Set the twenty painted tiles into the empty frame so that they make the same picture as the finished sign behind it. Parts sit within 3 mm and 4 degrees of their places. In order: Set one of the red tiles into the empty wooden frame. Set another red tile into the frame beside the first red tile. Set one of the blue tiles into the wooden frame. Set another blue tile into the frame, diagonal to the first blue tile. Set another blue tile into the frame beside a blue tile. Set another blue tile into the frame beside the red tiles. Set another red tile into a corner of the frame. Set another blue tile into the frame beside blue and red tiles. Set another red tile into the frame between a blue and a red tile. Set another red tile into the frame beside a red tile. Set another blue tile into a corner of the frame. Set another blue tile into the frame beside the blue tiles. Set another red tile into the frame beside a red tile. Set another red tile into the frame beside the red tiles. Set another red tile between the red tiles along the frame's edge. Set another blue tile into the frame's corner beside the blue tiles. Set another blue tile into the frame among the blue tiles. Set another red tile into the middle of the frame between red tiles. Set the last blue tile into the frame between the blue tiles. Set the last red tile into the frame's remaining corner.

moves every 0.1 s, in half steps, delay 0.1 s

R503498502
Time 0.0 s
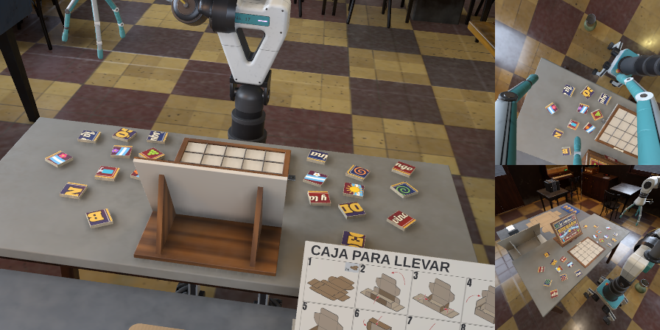C533 R401662659500600500598500481175t500404700i583548700m417548700e403586748

B500502504
B499507516
B498515531
B497522546
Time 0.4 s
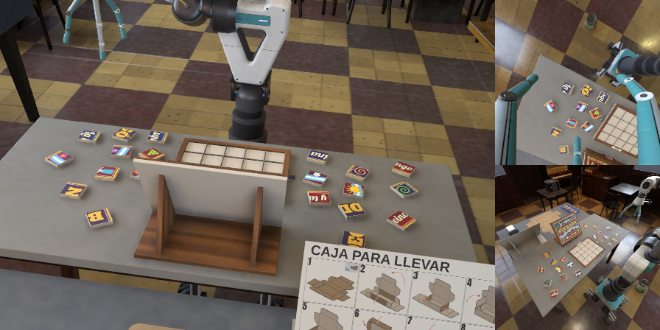C533 R404662655501600500599499484175t500404700i583548700m417548700e403586746

B496528557
B495532565
B495533570
B495532571
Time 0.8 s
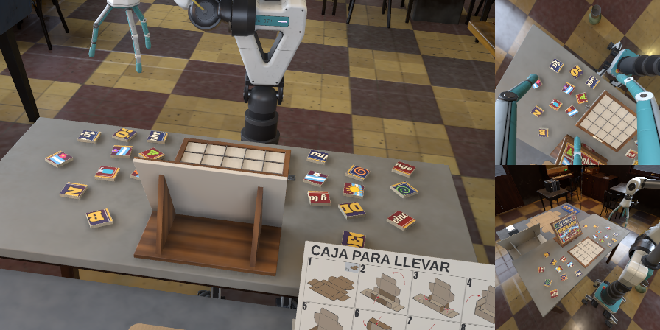C533 R431662636500600500600500502175t500404700i583548700m417548700e412585726

B495530567
B496527560
B496523549
B497517536
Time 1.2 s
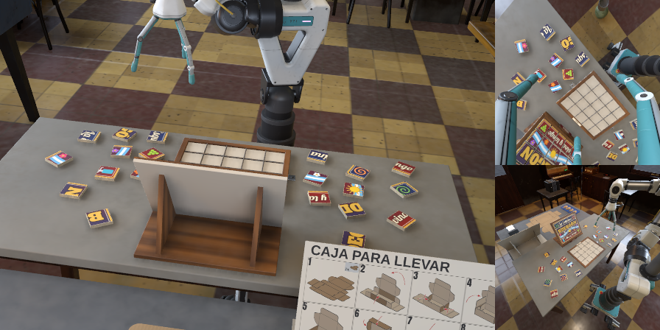C533 R462662620500600500598500522175t500404700i583548700m417548700e426586705

B499510521
hold
hold
hold
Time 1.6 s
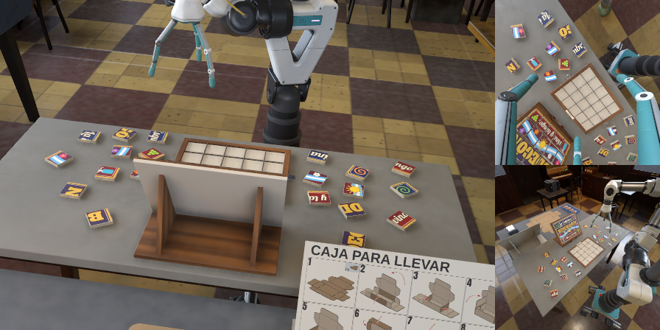C533 R471662617500600500596500527175t500404700i583548700m417548700e431587698

hold
hold
hold
hold
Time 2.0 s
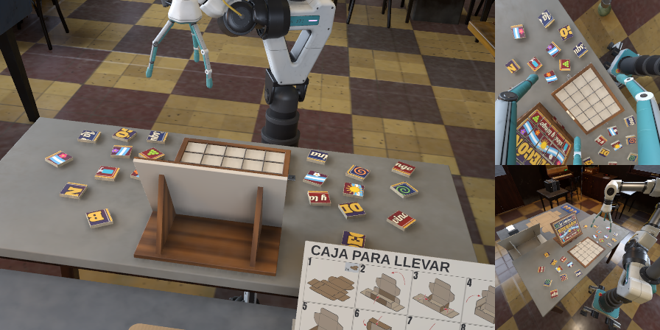C533 R469662617500600500596500527175t500404700i583548700m417548700e431586698

hold
hold
hold
R501500503t500504500i496498500m504498500e489514496
R498504503t500510500i492495500m509495500e479524493
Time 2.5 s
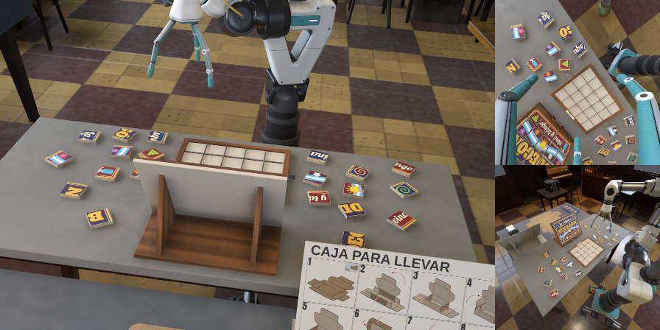C533 R470662617500600500596500527175t500404700i583548700m417548700e432586698

R491512504500502500500t500512500i490494500m510494500e467540493
R481524505500504500500t500511500i490495500m509494500e467542497
R472536505500504500500t500511500i490495500m509495500
R465544505500506500500t500511500i491495500m510495500
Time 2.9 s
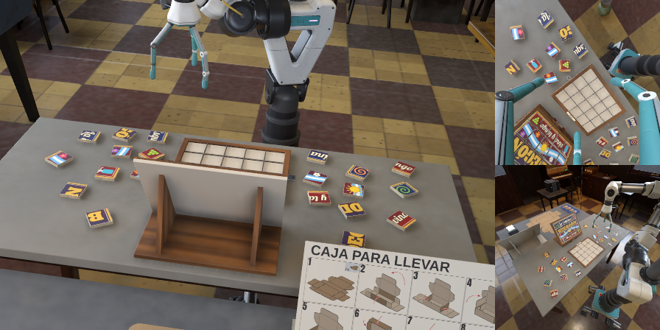C533 R468665617500600500597500525150t500419700i570541700m430540700e428591697

R462548506499506502500t500511500i491494500m510495500
R459550507499506502500t500511500i491494500m509494500
R459552507499506502500t500511500i491494500m509494500
R459552507500506500500t500511500i490495500m510494500
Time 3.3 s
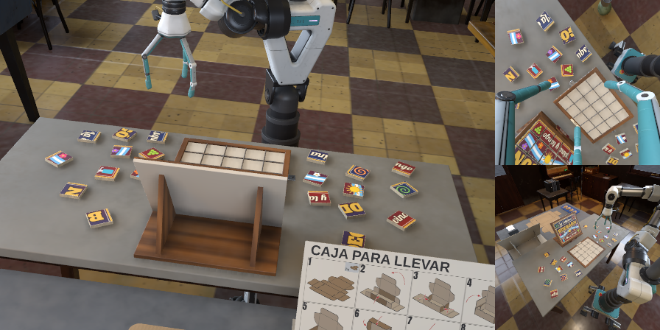C533 R461673618500600500597500522121t500434700i558533700m442533700e425595699

R459552507500506500500t500511500i490495500m510495500
R459552507500506500500t500511500i490495500m510495500
R459552507499506502500t500502500i498499500m502499500
R459552507499508502500t500508499i490494499m511494499
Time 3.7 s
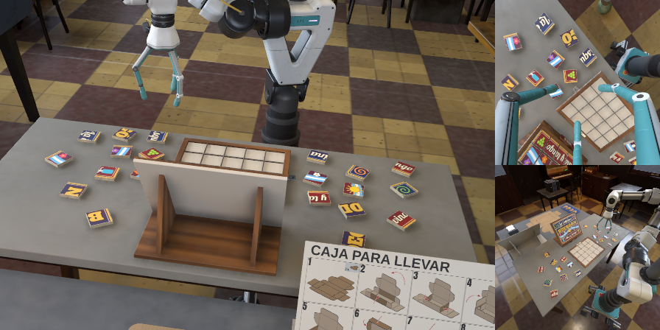C533 R454682618500600500598500519093t500448700i546527700m454527700e422599701

R459552507t500502500i498499500m502499500
R458552506500508500500t500504500i496497500m503498500
R458552506
R458552506499506502500i499499500
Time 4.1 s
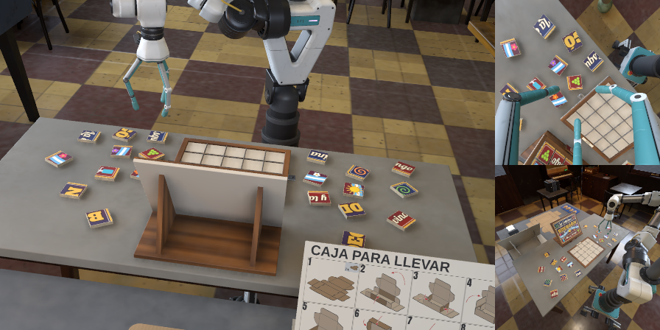C533 R447692619500600500599500515084t500452700i542524700m458524700e421601703

R459552507499506502500
R459552507499508502500
R460552505
R460552505500506500500
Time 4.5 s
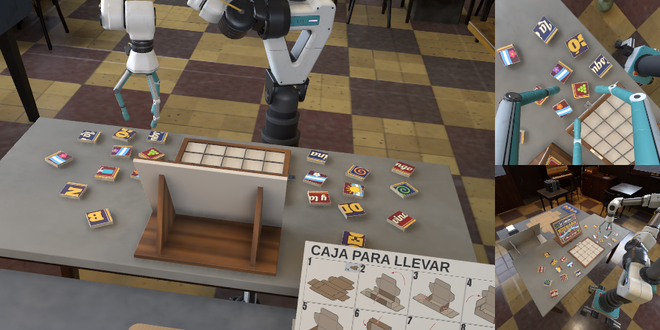C533 R440701620500600500599500511083t500452700i541524700m458524700e420603704

R458552506500506500500
R458552506500508500500e493508492
R459552507499508502500
R459552507499506502500
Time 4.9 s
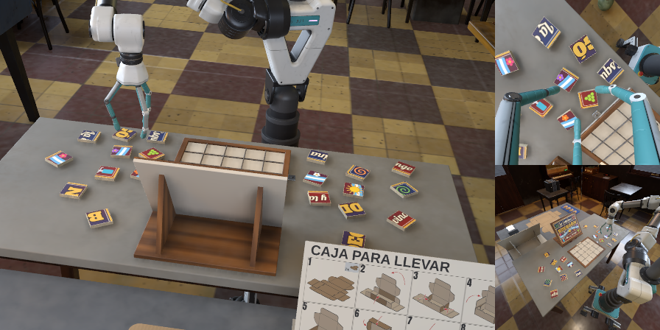C533 R432710620500600500600500507083t500452700i541524700m458524700e419606703

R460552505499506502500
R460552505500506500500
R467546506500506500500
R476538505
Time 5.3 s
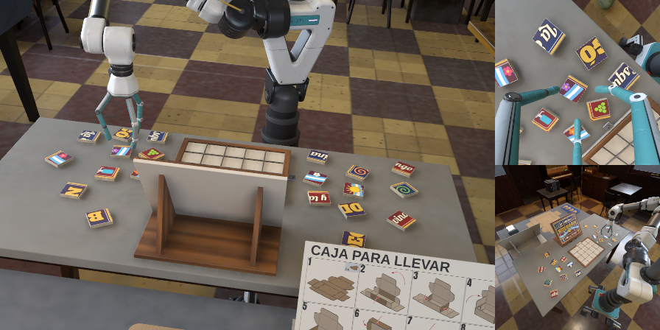C533 R426719621500600500600500504083t500452700i541524700m458524700e418607702

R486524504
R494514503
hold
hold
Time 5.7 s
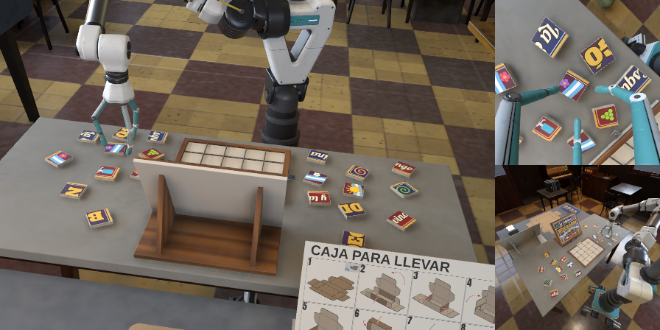C533 R423724621500600500600500503083t500452700i541524700m458524700e417609701

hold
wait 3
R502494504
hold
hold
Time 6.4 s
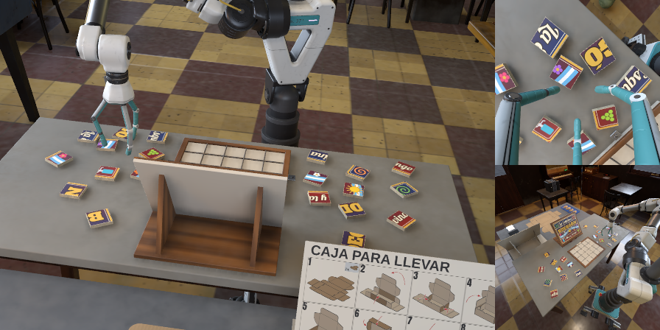C533 R423724621500600500600500503083t500452700i541524700m458524700e417609701

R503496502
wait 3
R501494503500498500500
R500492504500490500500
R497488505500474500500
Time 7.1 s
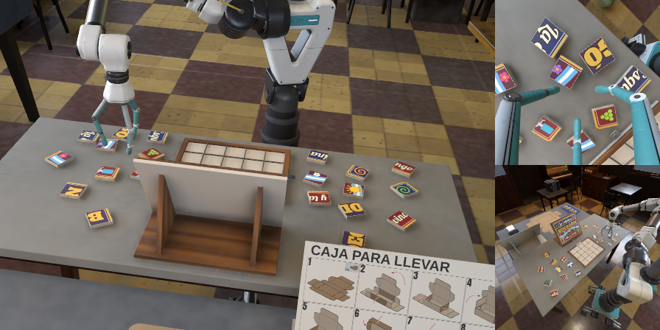C533 R423724621500600500600500503083t500452700i541524700m458524700e417609701

R496488507500456500500
R493488508499434502500e493520517
R491490511499418502500e492524518
R491492511500410500500e491526520
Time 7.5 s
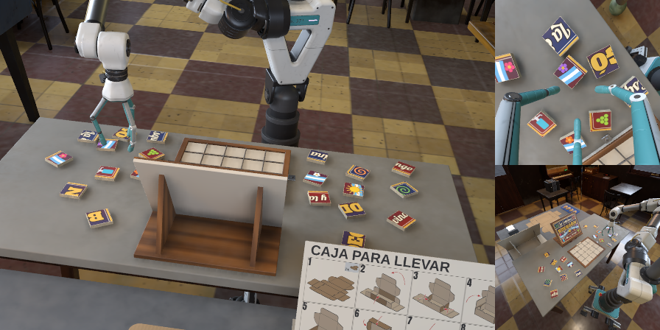C533 R422722622500600500597500524083t500452700i541524700m458524700e416609703

R490494513500406500500e490526517
R490496510500404500500
R489496512500402500500
R489496512500402500500
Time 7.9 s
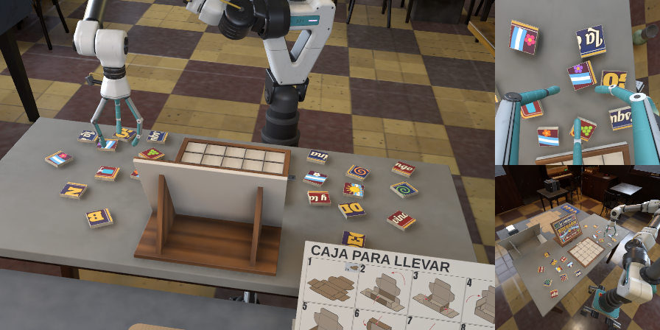C533 R420721623500600500572500570083t500452700i541524700m458524700e415613706

R489498512500404500500
R489498512500404500500
R489498512500404500500e492526514
R489498512499402502500e494524515
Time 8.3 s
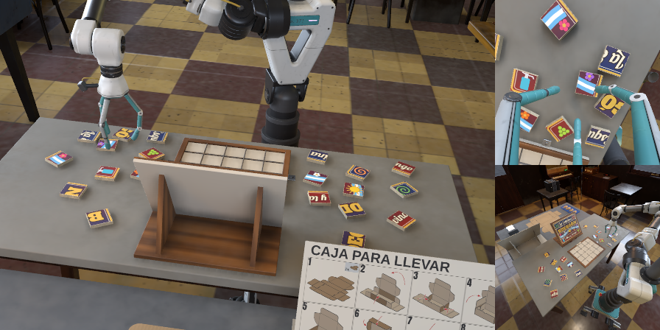C533 R418721625500600500524500597083t500452700i541524700m458524700e415615709

R490496510499402502500e493526512
R490496510500402500500
R490496510500402500500
R489498512500404500500
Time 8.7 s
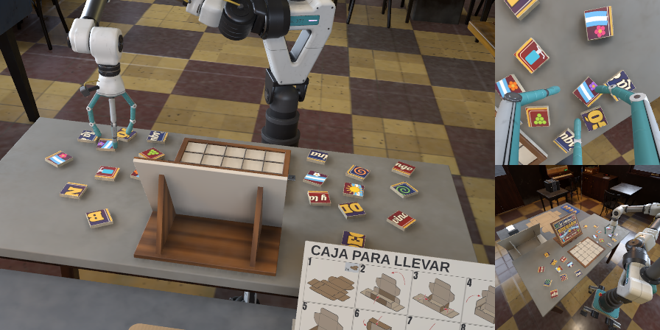C533 R416721627500600500469500595083t500452700i541524700m458524700e414619712

R489498512500404500500
R490498513500404500500e496522511
R490500510500402500500e494524510
R490502510500404500500e495524509
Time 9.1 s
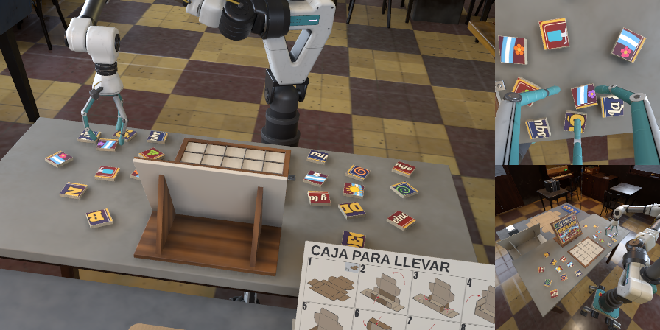C533 R414721628500600500423500564083t500452700i541524700m458524700e414621714

R490504510500408500500e496520507
R492508509500422500500e495518504
R493508508499440502500
R497506505499462502500
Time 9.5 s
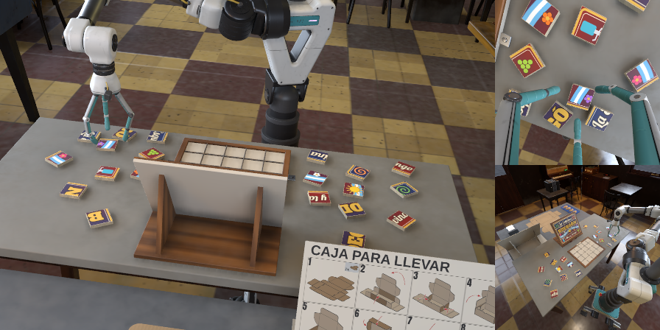C533 R412722630500600500401500517083t500452700i541524700m458524700e413624716

R500502504500480500500
hold
R502498501500496500500
hold
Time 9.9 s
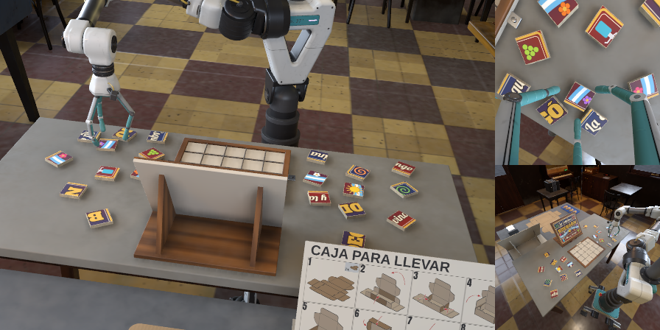C533 R411723630500600500400500500083t500452700i541524700m458524700e413625717

hold
hold
hold
R497500501
R496502500500502500500
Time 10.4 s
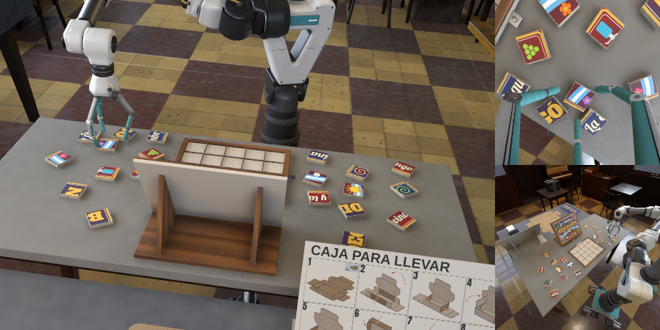C533 R411724630500600500400500499083t500452700i541524700m458524700e413625717

R496506500
R498510499
R500512500
R502512501
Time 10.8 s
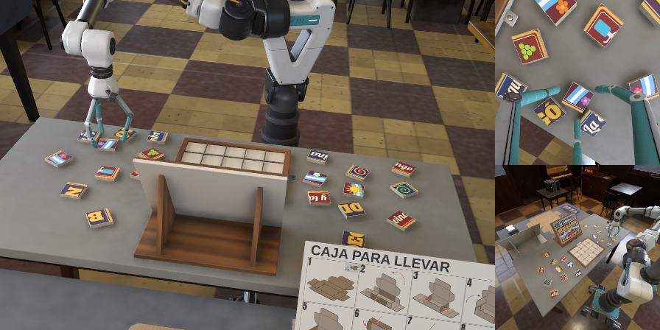C533 R410725630500600500400500500083t500452700i541524700m458524700e413625716

R502512501
R502512501
R502512501
R501512503
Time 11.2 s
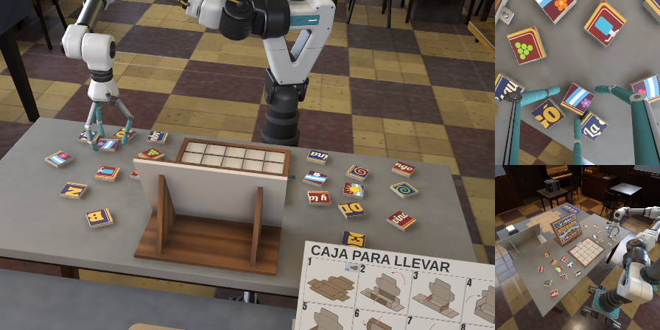C533 R410728630500600500400500500083t500452700i541524700m458524700e412626715

R502512504
R502510504
R502506501
R502504501
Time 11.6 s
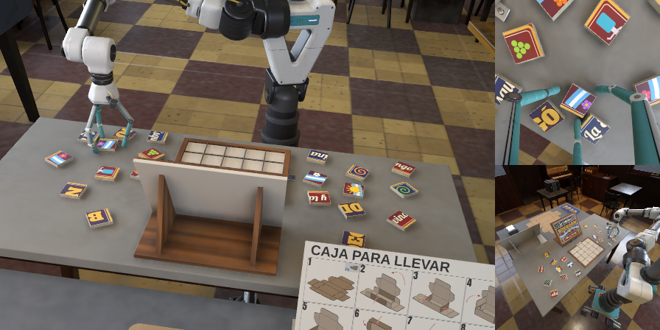C533 R410730630500600500400500500083t500452700i541524700m458524699e412626715

R502498501
Rm501500500
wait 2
Rm501499500
hold
Rt500506500i495497500m505497500
R502500501t500511500i490495500m510495500
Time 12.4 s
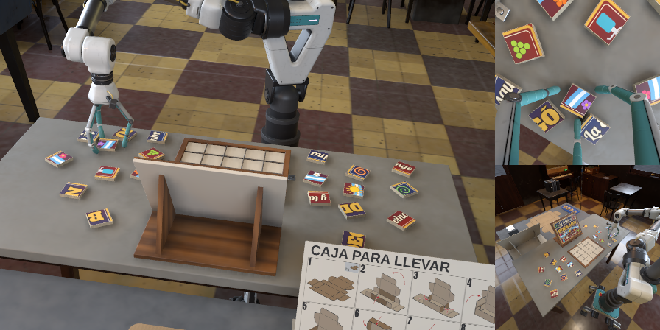C533 R410730630500600500400500500082t500452700i541524699m459524699e412626715

Rt500512500i490494500m510494500
Rt500511500i490494500m510494500
Rt500504499i495497499m504497499
Rt500506498i490494498m510494498
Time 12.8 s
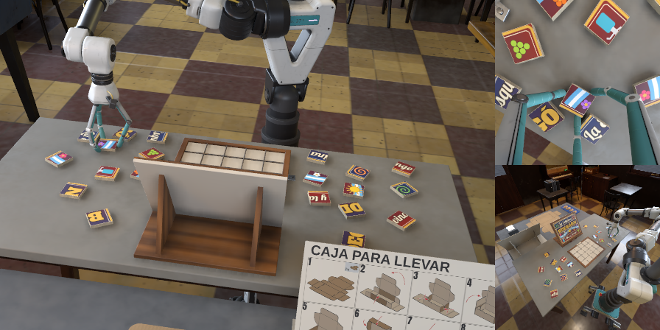C533 R410730630500600500400500500059t500467700i532518700m467518699e412626715

Rt500510497i483491496m517491496
R503500502t500511497i483491496m518491496
Rt500510498
Ri483492496
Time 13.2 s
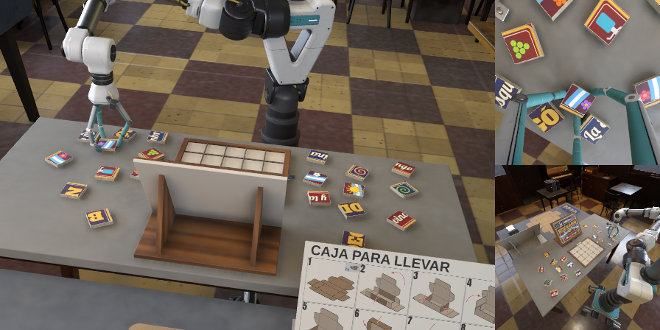C533 R410730630500600500400500500056t500469698i531517699m468517699e412626715

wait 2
R503484502i482492496m518492496
R504468500500498500500
R512448500500494500500
R524440498500486500500
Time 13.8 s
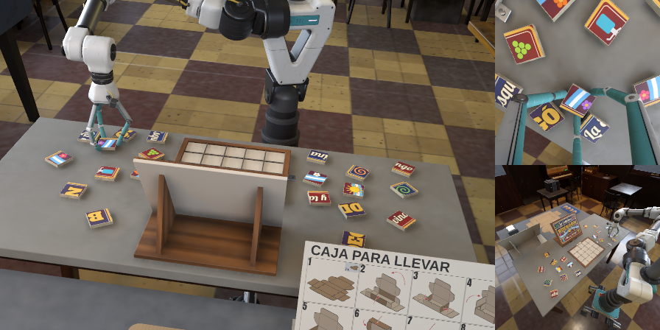C533 R410728630500600500400500500055t500469698i531517699m468517699e412625715

R553440491500468500500
R582448485500448500500
R610464480500430500500e491514472
R628478476500418500500e487520458
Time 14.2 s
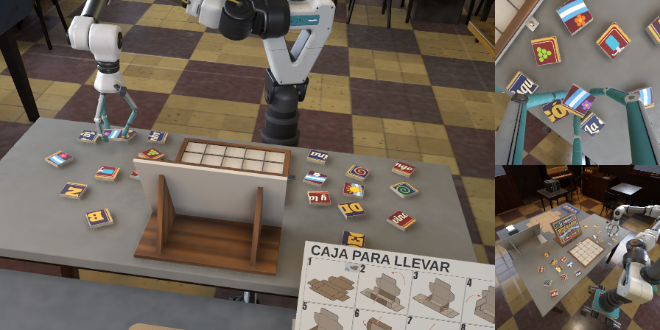C533 R417719628500600500401500484055t500469698i531517699m468517699e413623715

R638490475500410500500e483530444
R644494474500408500500t500507499i482493496m519493496
R647498473500408500500
R646502475501408498500
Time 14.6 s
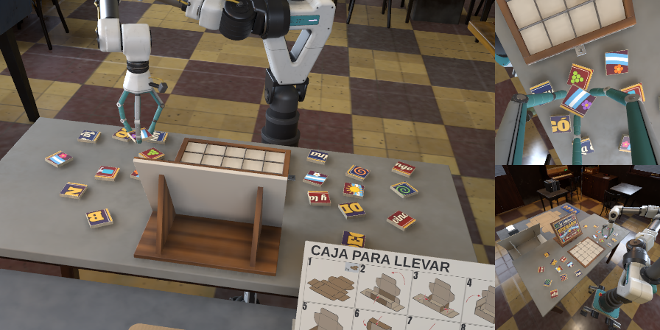C533 R439717624499600500420499440055t500469698i531517699m468517699e411627707

R643510475501410498500
R636516476501414498500
R615520480501426498500
R591520485500442500500
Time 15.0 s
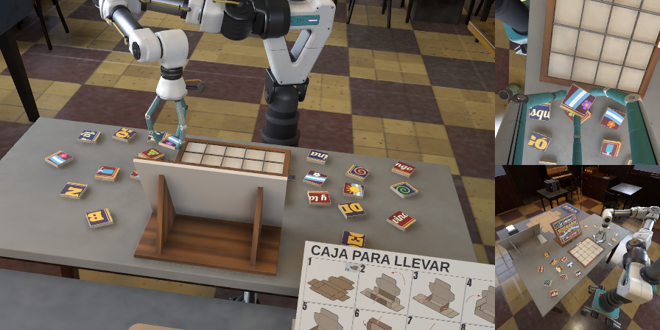C533 R463718619500600500461500408056t500469698i531517699m469517699e409635689

R558516491498464499500
R531510497498480499500i481494496m519494496
R513504501
hold
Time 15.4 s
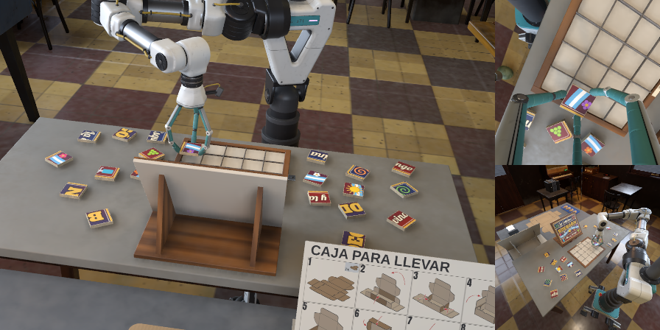C533 R474722617500600500487500401056t500469698i531517699m469517699e410641678

hold
hold
R501512503500502500500
R501524503t500505499i485495497m515495497
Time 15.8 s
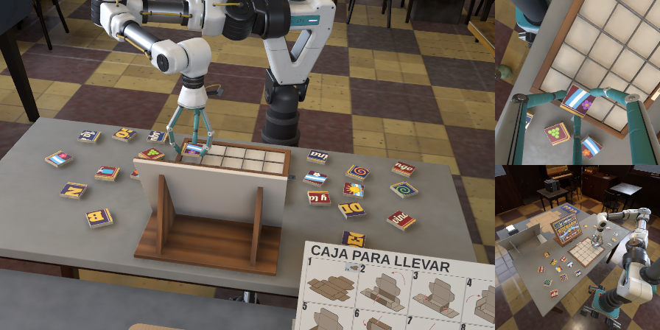C533 R475722617500600500488500401056t500469698i531517699m469518699e410641677

R501526503t500502499i495498499m505498499
R501518503t500499500i501500500m499500500
Rt500499500i501501500m499501500
Rt500498500i501501500m499501500
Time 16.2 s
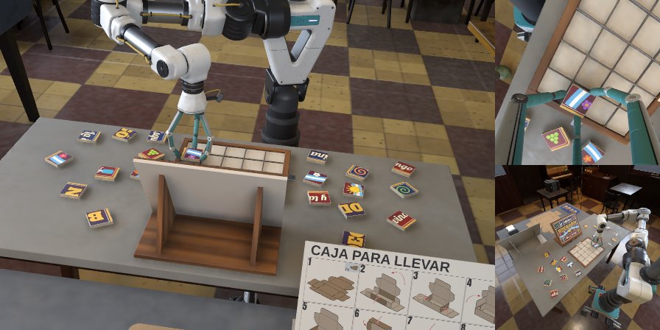C533 R475726617500600500487500401058t500468698i533518699m467518699e410641677

Rt500497500i501501500m498501500
Rt500492500i504503500m495503500
Rt500492501m494504500
Rm494504501
